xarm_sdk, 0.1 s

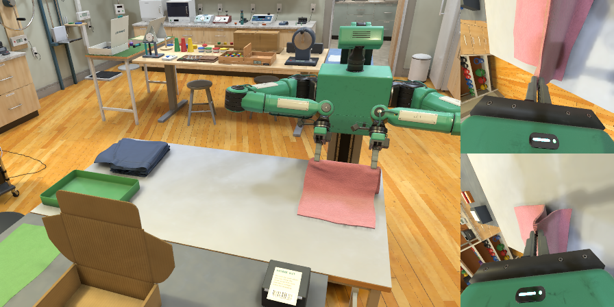R 478 -110 129, 61 -2 -80, -80 1 -61, 5. L 481 109 128, 61 -1 -80, -80 2 -61, 4. Base. Camera 1804 -33 854, -83 -28 -47, -31 95 -3
right.set_servo_cartesian([478.3, -110.2, 128.6, -142.7, -0.3, -91.2])
right.set_gripper_position(35)
left.set_servo_cartesian([481.0, 108.7, 127.6, -142.7, 0.1, -91.3])
left.set_gripper_position(32)
base.move(0.0, 0.0, 0.0)

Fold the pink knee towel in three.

right.set_servo_cartesian([473.5, -108.6, 128.6, -142.6, -0.3, -91.3])
right.set_gripper_position(0)
left.set_servo_cartesian([476.9, 110.7, 127.1, -142.6, 0.2, -91.2])
left.set_gripper_position(0)
base.move(4.8, -0.9, 0.0)
